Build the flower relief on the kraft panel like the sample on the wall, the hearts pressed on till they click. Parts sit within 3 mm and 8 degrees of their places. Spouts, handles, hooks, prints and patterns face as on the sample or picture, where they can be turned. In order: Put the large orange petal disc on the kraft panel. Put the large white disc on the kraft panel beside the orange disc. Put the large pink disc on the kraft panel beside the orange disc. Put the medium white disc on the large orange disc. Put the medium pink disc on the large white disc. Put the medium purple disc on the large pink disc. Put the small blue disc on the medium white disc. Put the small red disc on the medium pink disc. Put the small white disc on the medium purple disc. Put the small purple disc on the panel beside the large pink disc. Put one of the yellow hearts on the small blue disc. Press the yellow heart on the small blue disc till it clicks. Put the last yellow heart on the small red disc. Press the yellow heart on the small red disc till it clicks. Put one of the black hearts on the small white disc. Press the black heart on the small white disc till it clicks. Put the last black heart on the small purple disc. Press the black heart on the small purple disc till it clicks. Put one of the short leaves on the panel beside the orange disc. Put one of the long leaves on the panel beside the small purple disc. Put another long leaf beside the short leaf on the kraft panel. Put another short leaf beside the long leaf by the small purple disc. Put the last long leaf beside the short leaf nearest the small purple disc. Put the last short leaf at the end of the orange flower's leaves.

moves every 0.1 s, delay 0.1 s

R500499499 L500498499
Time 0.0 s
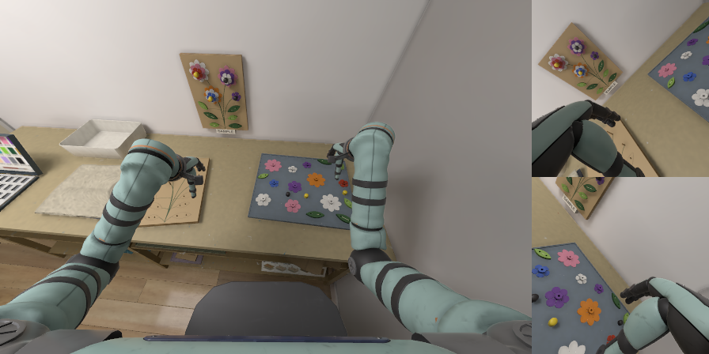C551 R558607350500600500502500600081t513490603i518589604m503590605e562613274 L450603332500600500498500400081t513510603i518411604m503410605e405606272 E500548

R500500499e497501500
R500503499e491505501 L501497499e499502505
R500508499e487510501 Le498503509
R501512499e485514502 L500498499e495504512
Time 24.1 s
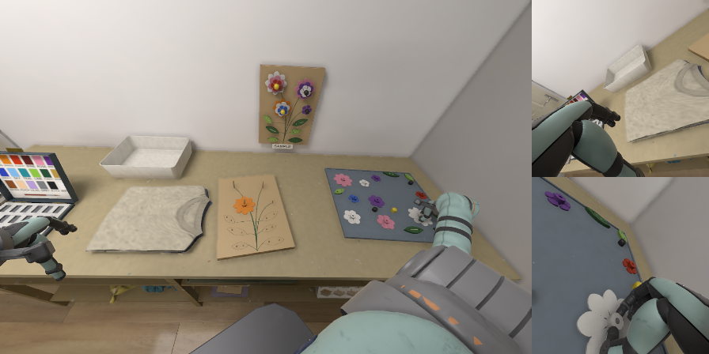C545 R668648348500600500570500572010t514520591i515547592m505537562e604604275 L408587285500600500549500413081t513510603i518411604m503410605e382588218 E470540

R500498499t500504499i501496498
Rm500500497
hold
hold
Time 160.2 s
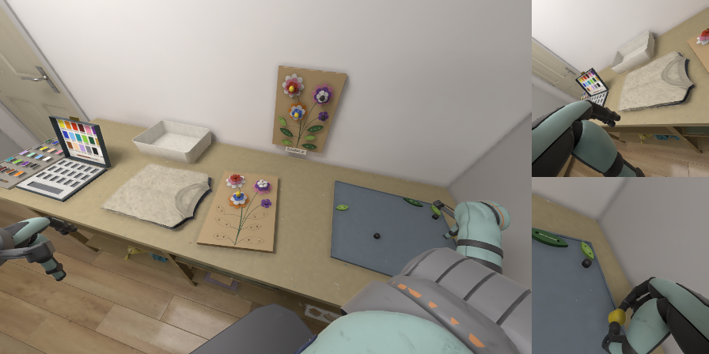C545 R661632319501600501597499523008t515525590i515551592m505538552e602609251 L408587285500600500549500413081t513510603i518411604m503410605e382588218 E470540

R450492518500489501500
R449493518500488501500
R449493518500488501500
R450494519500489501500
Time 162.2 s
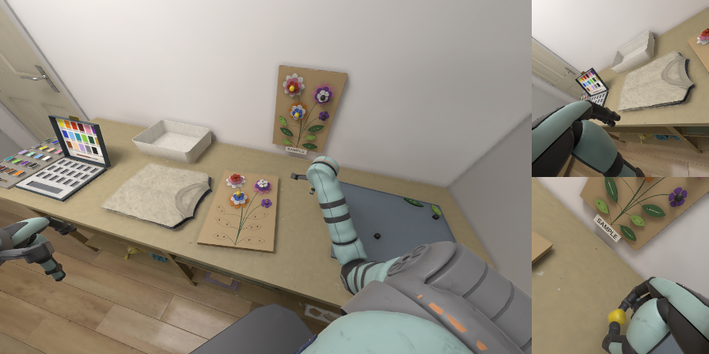C545 R551627363501600500544500590008t515525590i515551592m505538552e566622284 L409587285500600500549500413081t513510603i518411604m503410605e382587218 E470540

R449499513500488501500
R450499514500489501500
R450499515500488501500e483489523
R449498515500488501500e483487524
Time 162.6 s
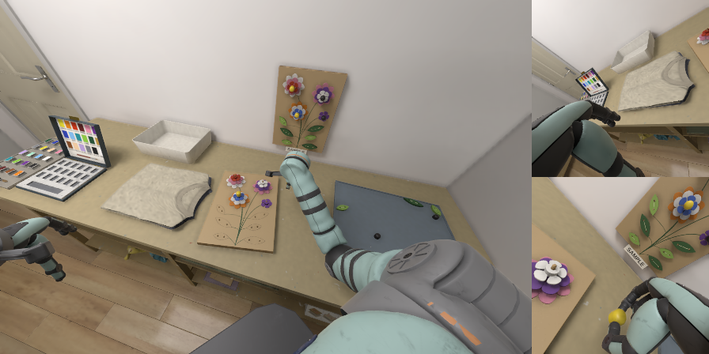C545 R528627370501600500528500596008t515525590i515551592m505538552e557619293 L409587285500600500549500413081t513510603i518411604m503410605e382587218 E470540

R450498516500489501500
R451498517501489501500
R451498517501488501500
R450499517500488501500
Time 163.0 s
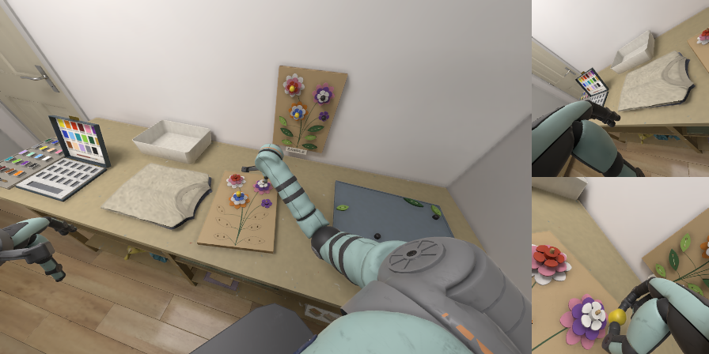C545 R505627377501600500510500599008t515525590i515551592m505538552e548613303 L409587285500600500549500413081t513510603i518411604m503410605e382587218 E470540

R450499517500488501500
R453499517500489502500
R461503514501491502500
R471509510501493501500
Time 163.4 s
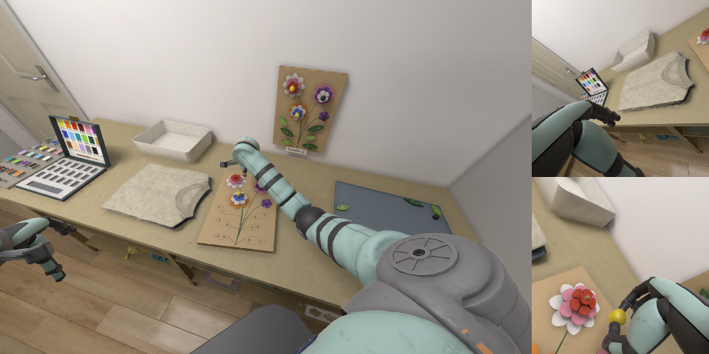C545 R483627386501600499493501600008t515525590i515551592m505538552e536603312 L409587285500600500549500413081t513510603i518411604m503410605e382587218 E470540

R485514505500496501500
R496515501
R501509500
hold
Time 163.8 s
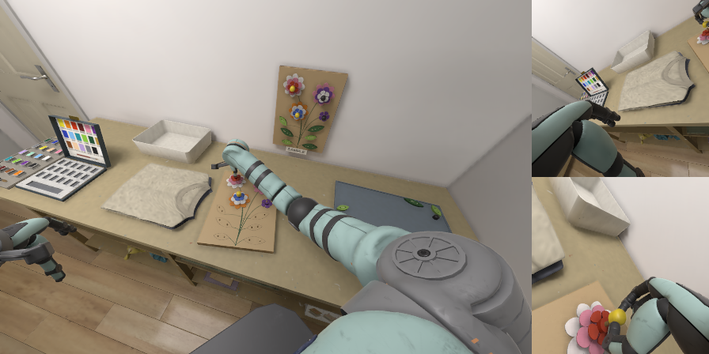C545 R475633389501600499486501599008t515525590i515551592m505538552e532599314 L409587285500600500549500413081t513510603i518411604m503410605e382587218 E470540

hold
R501499499
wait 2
R502498499
hold
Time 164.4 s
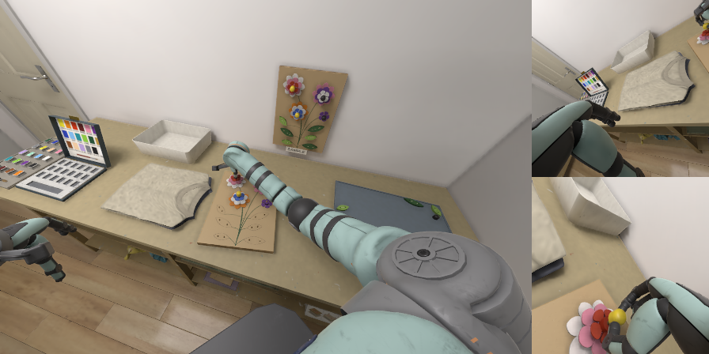C545 R475634389500600500486500599008t515525590i515551592m505538552e532599314 L409587285500600500549500413081t513510603i518411604m503410605e382587218 E470540

R502499499
hold
hold
hold
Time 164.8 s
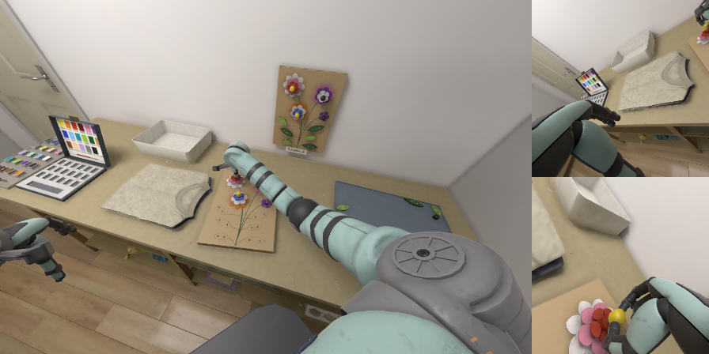C545 R475634389500600500486500599008t515525590i515551592m505538552e532599314 L409587285500600500549500413081t513510603i518411604m503410605e382587218 E470540

R500500499
R500502499
R501503499501500500500
R501503499
R501502499
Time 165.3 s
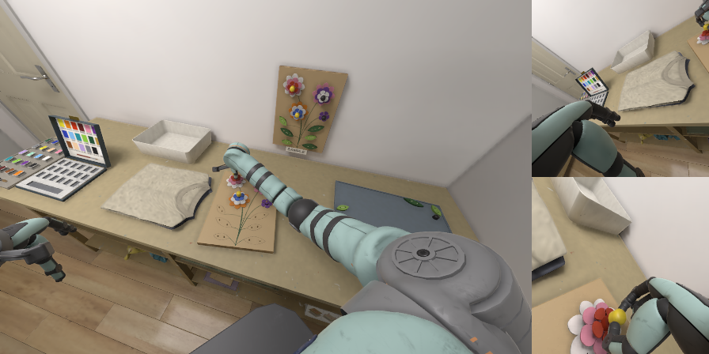C545 R475636389500600500486500599008t515525590i515551592m505538552e532600314 L409587285500600500549500413081t513510603i518411604m503410605e382587218 E470540

R501502499
hold
hold
hold
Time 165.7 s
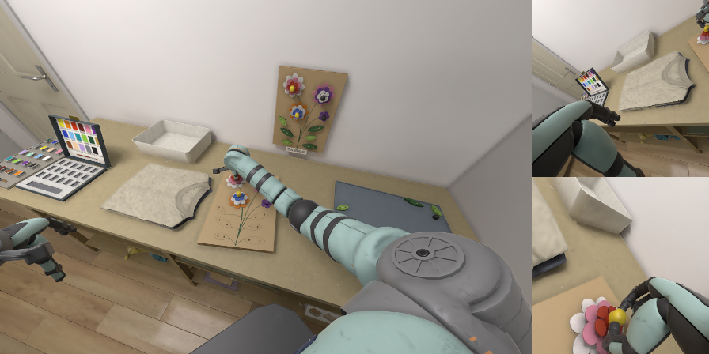C545 R475637389500600500486500599008t515525590i515551592m505538552e533600314 L409587285500600500549500413081t513510603i518411604m503410605e382587218 E470540

Rt500502499i500498499
Rt500500499i500499500
Rt500499500i500501500
Rt500498500i500501500
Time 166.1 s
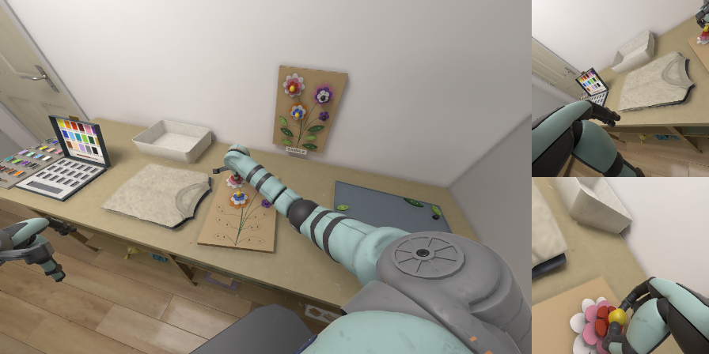C545 R475637389500600500486500599008t515524590i515552592m505538552e533600314 L409587285500600500549500413081t513510603i518411604m503410605e382587218 E470540

Rt500497500i500502499
Rt500497501i500503500
Rt500496500i500504500
Rt499499500i499504500m500499504
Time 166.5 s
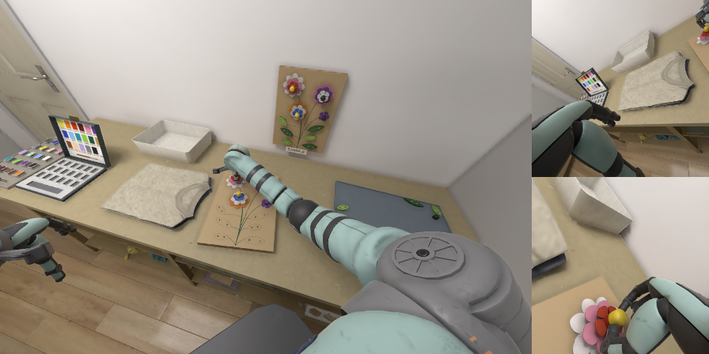C545 R475637389500600500486500599013t515521591i515555592m505538552e533600314 L409587285500600500549500413081t513510603i518411604m503410605e382587218 E470540

Rm500498506
Rm500498506
R501496499m500500505
R501491499m500501504
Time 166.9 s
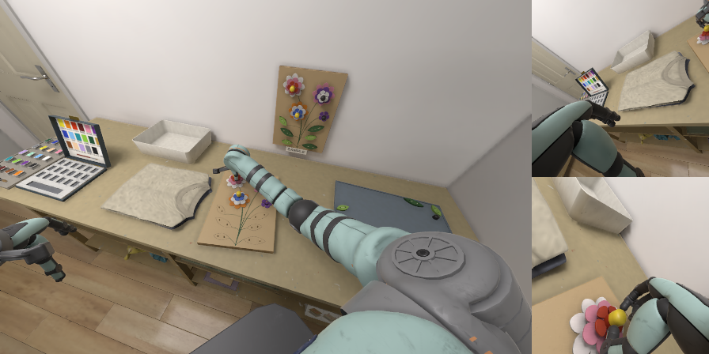C545 R475637389500600500486500599014t514520590i514558592m505536559e533600314 L409587285500600500549500413081t513510603i518411604m503410605e382587218 E470540

R501488499t501505500i501495500m500501503
R501488499e501495505
R501491499t500504500i501495500e501495504
Rt500502500i501495500e499498502
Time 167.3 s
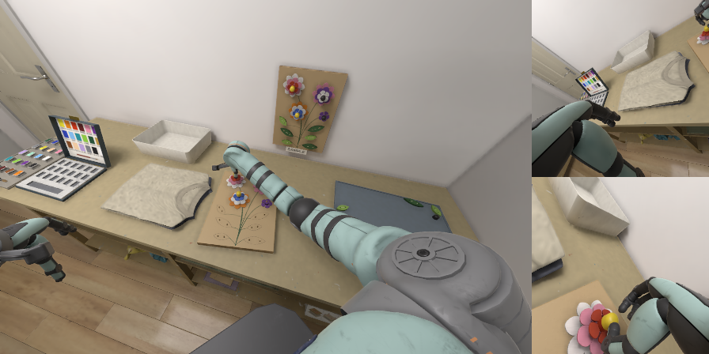C545 R475633389500600501486499599009t515524590i515554592m505537562e533599315 L409587285500600500549500413081t513510603i518411604m503410605e382587218 E470540

R501499499i500495500
R501503499t500502500i500495500
R501505499t500503500i500494500
R501506499t500503500i501494500
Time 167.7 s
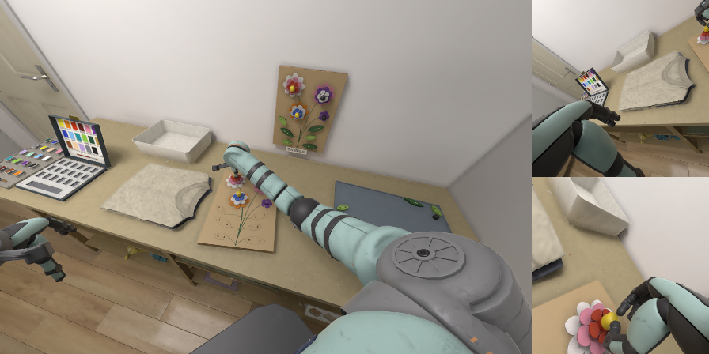C545 R475633389500600500486500599004t515526591i515549592m505537562e533599315 L409587285500600500549500413081t513510603i518411604m503410605e382587218 E470540

R501508499t500503500i501495500
R501510498t500504500i501495500
R501513497
R500516498t500505500
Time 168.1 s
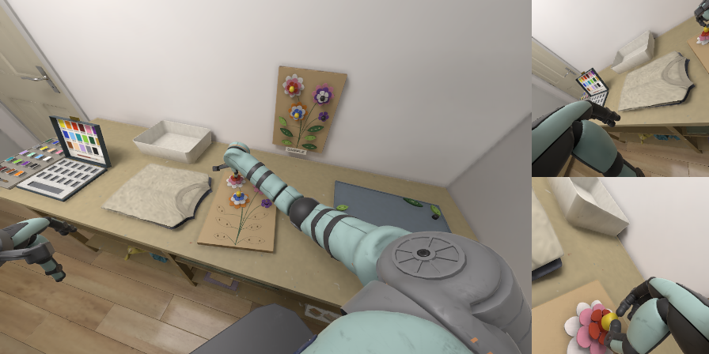C545 R475634390499600501486499599002t515528591i516547592m505537562e533599316 L409587285500600500549500413081t513510603i518411604m503410605e382587219 E470540

R500517498
R501517498t500504500
Ri500495500
Ri499500501
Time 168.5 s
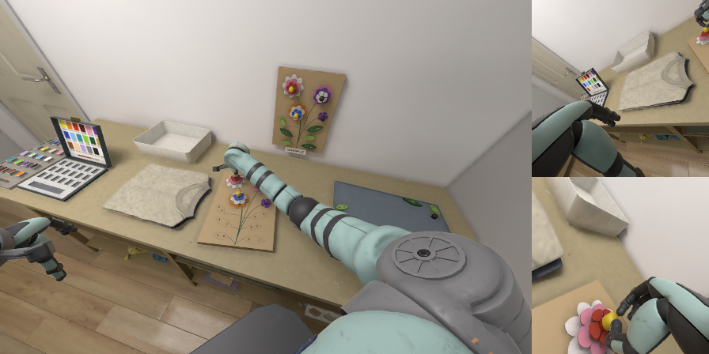C545 R474634391499600502486498599002t514528590i516548591m505537562e532599317 L408587286500600500549500413081t513510603i518411604m503410605e382588220 E470540

hold
R501517498t501504499i501495499m500500499
R501519499t502509497i502490496m500500497
R501520499t503513495i503485494
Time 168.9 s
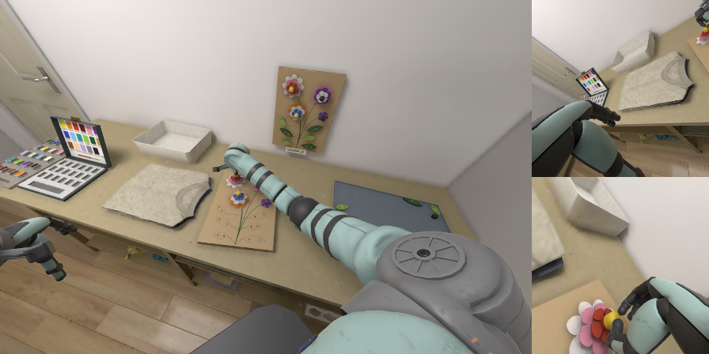C545 R475635391499600502486498599002t514528588i516549589m505537562e532599317 L408587285500600500549500413081t513510603i518411604m503410605e382588220 E470540

Rt502514496i502486495m500500497
Rt503512498i501490499m500500497
Ri501493500
hold
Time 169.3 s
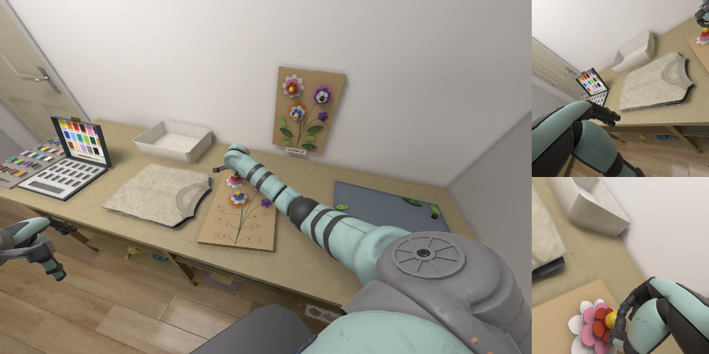C545 R474636390499600502486498599000t514532585i517542585m505537558e532599317 L408587286500600500549500413081t513510603i518411604m503410605e382588220 E470540

R501512500t502507499i500496501m500500499
R501503500t501499503i499504504m500500501
R503490500t500491505i497514506m500499503
R506476499499501500500t500487504i497518505m500499504
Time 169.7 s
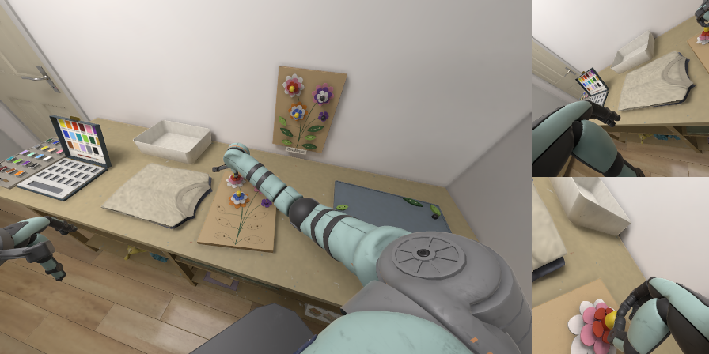C545 R475635389500600501486499599000t514532587i516544587m505537557e533599315 L408587285500600500549500413081t513510603i518411604m503410605e382588219 E470540

R518472495500504500500i498514503m500499503
R537483489500508500500t500493501m500501503
R549494488500511500500i500502500m500501502
R553499489500512500500e528517487
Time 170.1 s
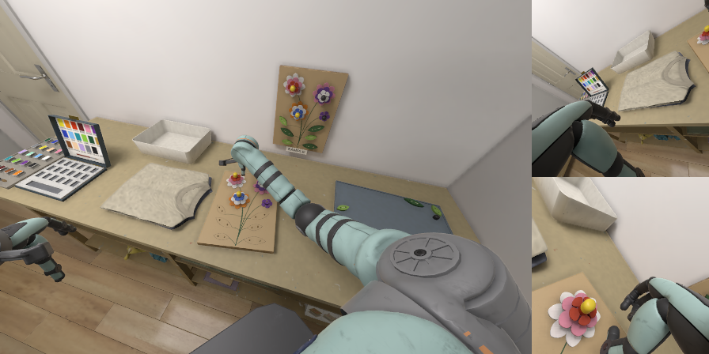C545 R486627386499600500495500600017t514519590i514560592m505536562e538603313 L409587284500600500549500413081t513510603i518411604m503410605e382587218 E470540

R553500490500512499500e528515487
R553500490499512499500
R553500490499512499500
R552499489500512499500
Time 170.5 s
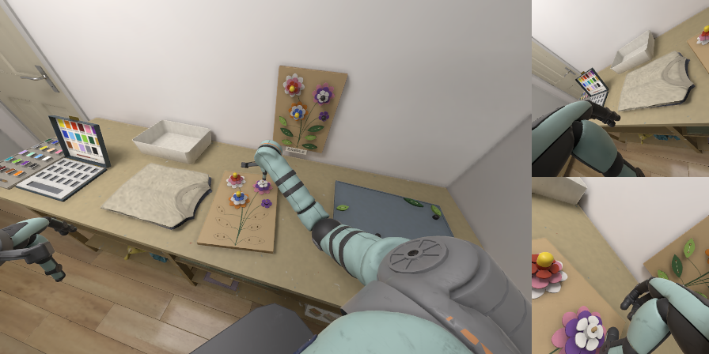C545 R509627381499600500513500599018t514518591i514560592m505537562e549610306 L409587285500600500549500413081t513510603i518411604m503410605e382587218 E470540

R553499489500512500500
R553500489500512500500
R552500489499512499500e522507486
R552499489499512499500
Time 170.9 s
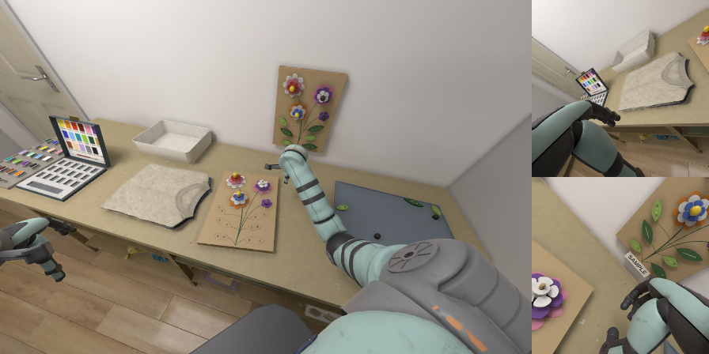C545 R532627377499600501530500595018t514518591i514560592m505537562e559616298 L409587285500600500549500413081t513510603i518411604m503410605e382587218 E470540

R552499490500512499500
R552499489500512499500
R553499489500512500500
R552499489500512500500e521500487
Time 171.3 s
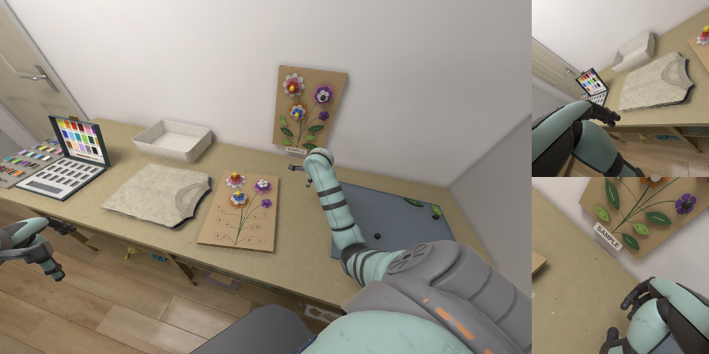C545 R555627372500600500547500588018t514518591i514560592m505537562e568618291 L409587285500600500549500413081t513510603i518411604m503410605e382587218 E470540

R552499489500512499500e521498488
R552499489500512499500e519498489
R551499489500512499500e518498490
R551499489500512499500e518497491
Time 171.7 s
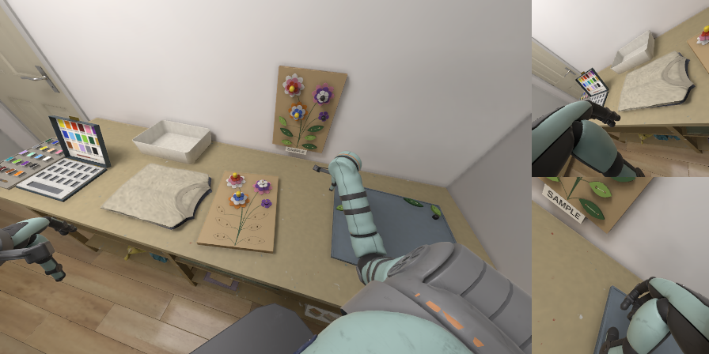C545 R578627367499600500562500578018t514518591i514560592m505537562e577618285 L408587285500600500549500413081t513510603i518411604m503410605e382587218 E470540

R551499489500512500500e518495491
R551498489500512500500e518494492
R551498489500512499500
R551499489500512499500
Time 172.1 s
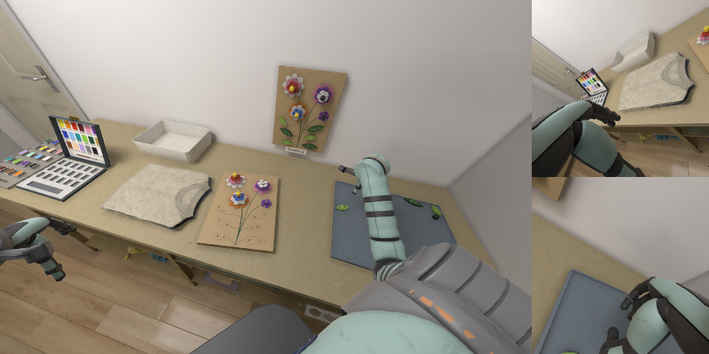C545 R601627363499600500575500566018t514518591i514560592m505537562e585616281 L408587285500600500549500413081t513510603i518411604m503410605e382587218 E470540

R551500489500512499500
R551500489500512499500
R551501489500511500500e519488495
R551502489500511500500e520487496
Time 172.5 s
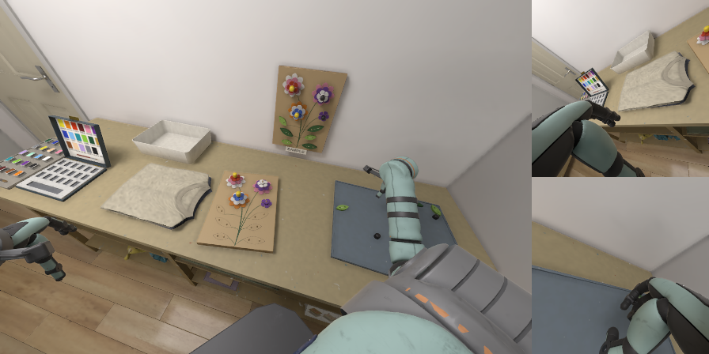C545 R624628358499600500586500551018t514518591i514560592m505537562e592613278 L408587285500600500549500413081t513510603i518411604m503410605e382587218 E470540

R551502489500512499500e518487498
R551503489500512499500
R550503490500512499500
R550504489500512499500
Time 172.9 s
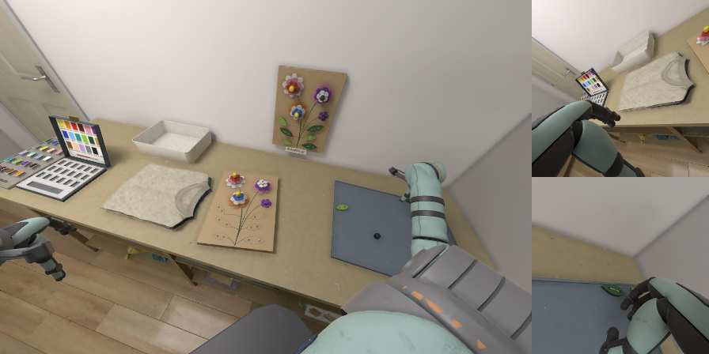C545 R647629353499600500594501534018t514518591i514560592m505537562e600607277 L408587285500600500549500413081t513510603i518411604m503410605e382587218 E470540

R550505489501511499500
R550505489501511499500
R549505489500511499500
R546506490500511499500
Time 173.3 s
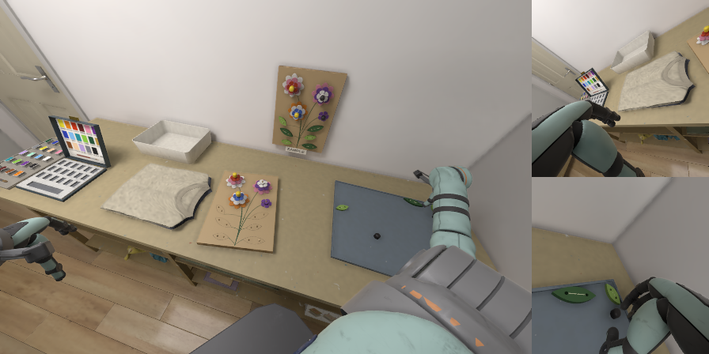C545 R669632349499600500598501517018t514518591i514560592m505537562e607598280 L408587285500600500549500413081t513510603i518411604m503410605e382588218 E470540

R534509493500508499500
R516514496500504499500
R505512498
hold
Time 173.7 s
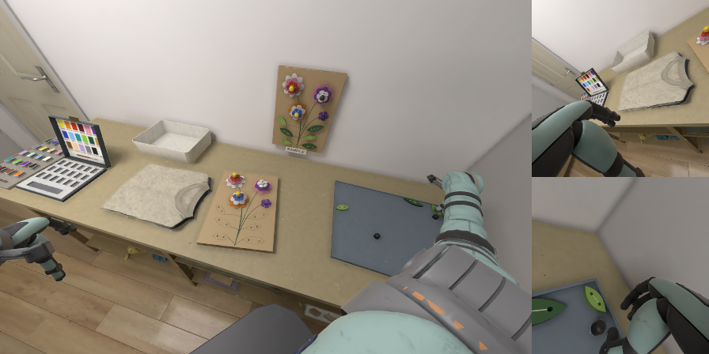C545 R681638346499600500600501507018t514518591i514560592m505537562e610589286 L408587285500600500549500413081t513510603i518411604m503410605e382588218 E470540

R500499499
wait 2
R499498499
R499499499
R499505498
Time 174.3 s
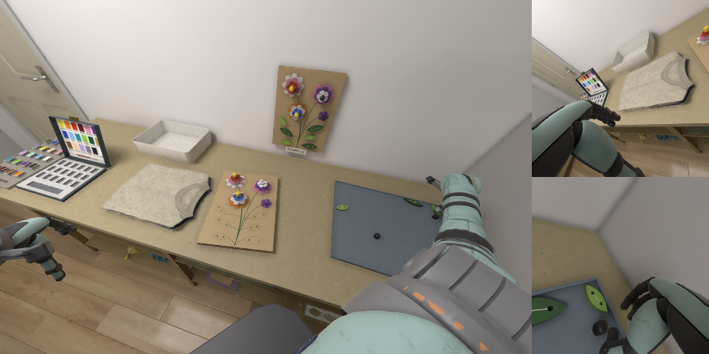C545 R682639346500600500600500507018t514518591i514560592m505537562e610589287 L408587285500600500549500413081t513510603i518411604m503410605e382588218 E470540

R498511498
R498515499
R499516499500500499500
R499513498
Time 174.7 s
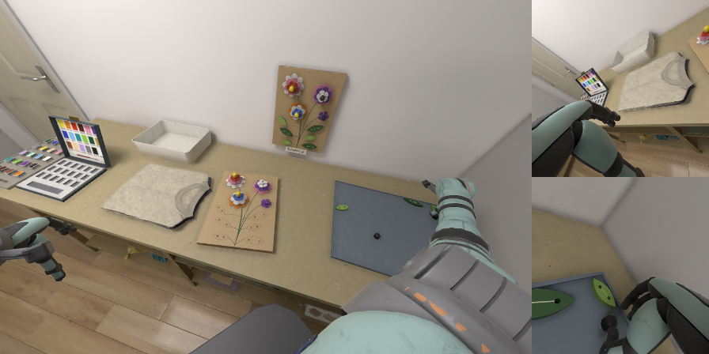C545 R681645346500600500600500507018t514518591i514560592m505537562e609590288 L408587285500600500549500413081t513510603i518411604m503410605e382588218 E470540

R499509498
hold
hold
hold
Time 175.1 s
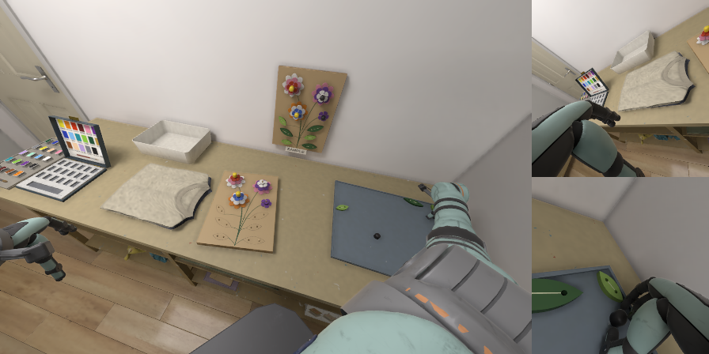C545 R681649346501600500600499507018t514518591i514560592m505537562e609590289 L408587285500600500549500413081t513510603i518411604m503410605e382588218 E470540

Rt500505500i500495500
hold
Rt501504500i501495500
Rt501502500i501495500
Ri501495500
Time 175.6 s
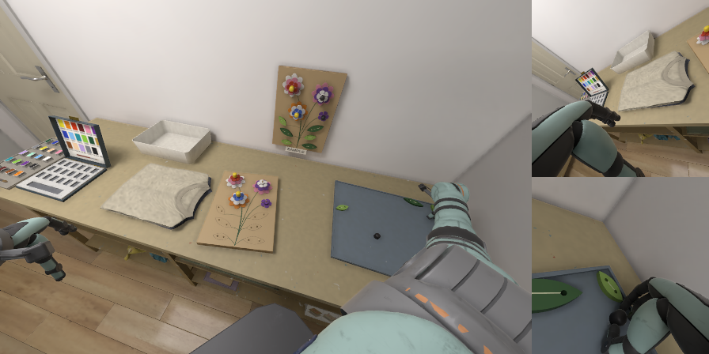C545 R681649346500600500600500507011t514523591i514556592m505537562e609590289 L408587285500600500549500413081t513510603i518411604m503410605e382588218 E470540

Rt500502500i500495500
Rt500499499i500499499
Rt500502498i500498498m500500498
Rt500504498i501497498m500500497
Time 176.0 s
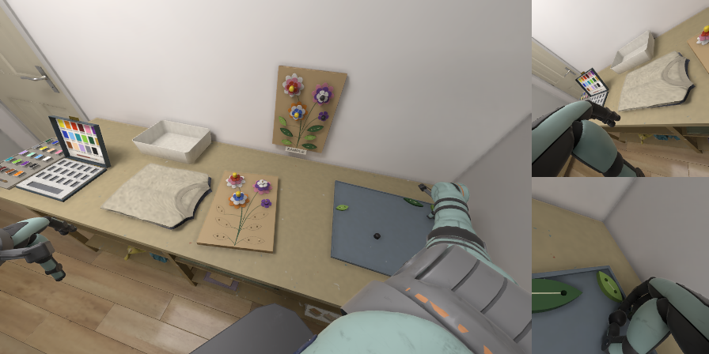C545 R681649346500600500600500507009t515523591i515552592m505537562e609590289 L408587285500600500549500413081t513510603i518411604m503410605e382588218 E470540

hold
Rt500504499i501496499m500500497
Ri500495499
Rm500500497
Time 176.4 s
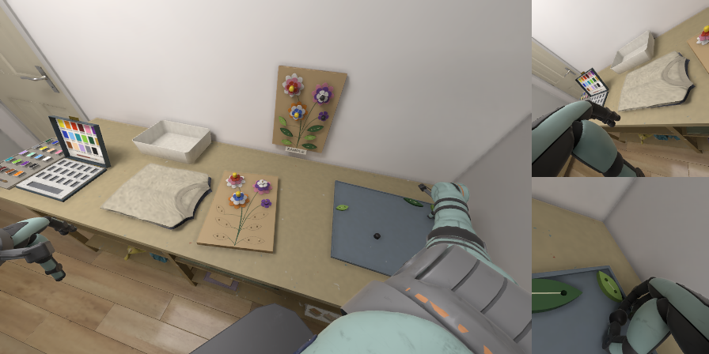C545 R681649346500600500600500507007t515524590i515552591m505537559e609590289 L408587285500600500549500413081t513510603i518411604m503410605e382588218 E470540

hold
Ri501495498m500500497
hold
hold
R498498499m500500498
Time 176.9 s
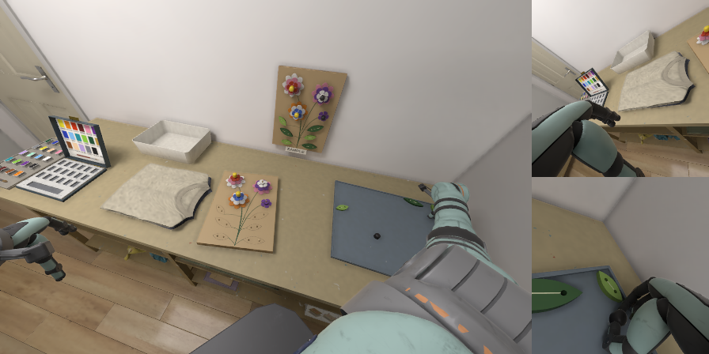C545 R681649346500600500600500507007t515525590i515552592m505537555e609590289 L408587285500600500549500413081t513510603i518411604m503410605e382588218 E470540

hold
hold
hold
R500497499
R500495499
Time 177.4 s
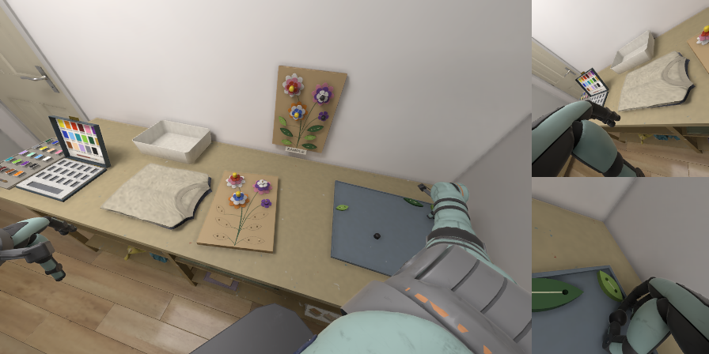C545 R681649346500600500600500507007t515525590i515552592m505537553e608590289 L408587285500600500549500413081t513510603i518411604m503410605e382588218 E470540

R499489499
R498482499
R493470500500499500500
R486462501500497500500
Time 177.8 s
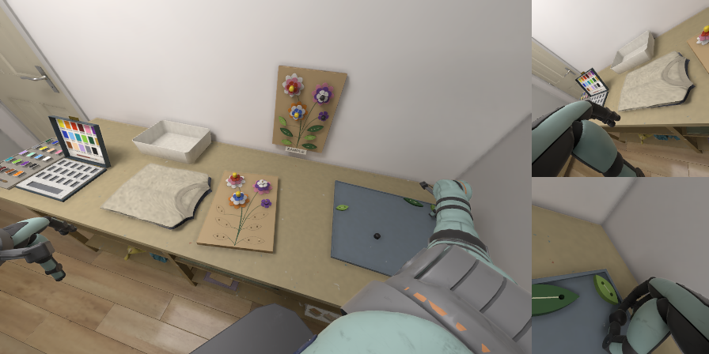C545 R680645346501600500600500507007t515525590i515552592m505537553e609591287 L408587285500600500549500413081t513510603i518411604m503410605e382588218 E470540

R470468504500493500500e498515482
R455479507500489500500e492521482
R448486508500487501500e487523486
R446490509500487501500e485522491
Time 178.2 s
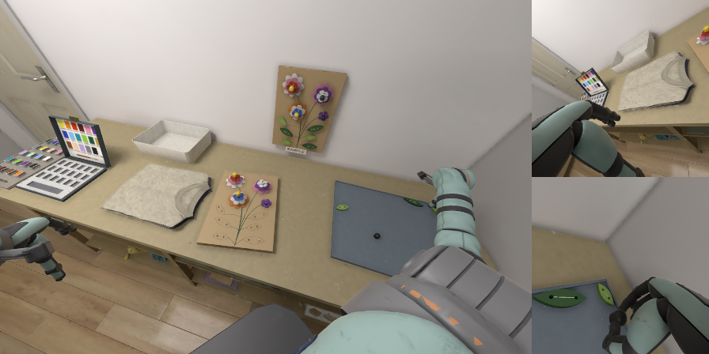C545 R668632348501600500598499518007t515525590i515552592m505537553e608598279 L408587285500600500549500413081t513510603i518411604m503410605e382588218 E470540

R446492509500487501500e484520494
R446492510500487501500e483517497
R446493510500487501500e483515500
R445495509500487501500e482514501
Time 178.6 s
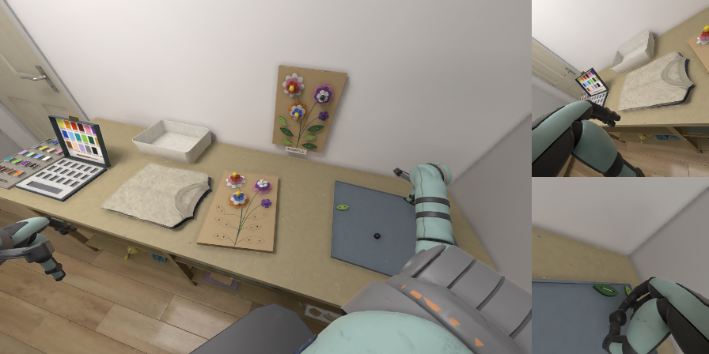C545 R645628353501600500593499537007t515525590i515552592m505537553e601607276 L408587285500600500549500413081t513510603i518411604m503410605e382587218 E470540

R445496509500487501500e482513503
R445496510500487501500e482511504
R445497510500487501500e482510506
R445499510499487501500e482509507
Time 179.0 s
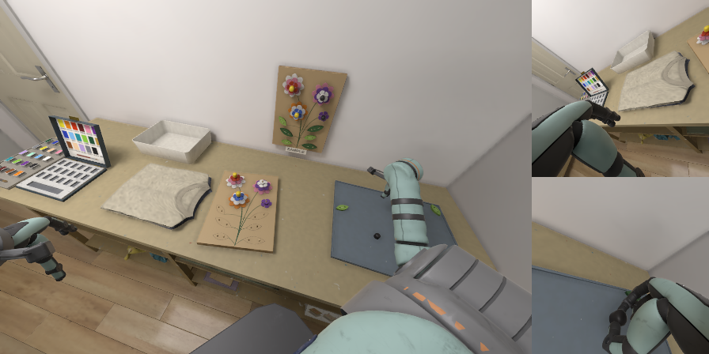C545 R621627358501600501584499554007t515525590i515552592m505537553e593613276 L408587285500600500549500413081t513510603i518411604m503410605e382588218 E470540

R445499510500487501500
R446498509500487501500
R446499509500487501500t500503499i501494497m500501499
R446499509500487500500
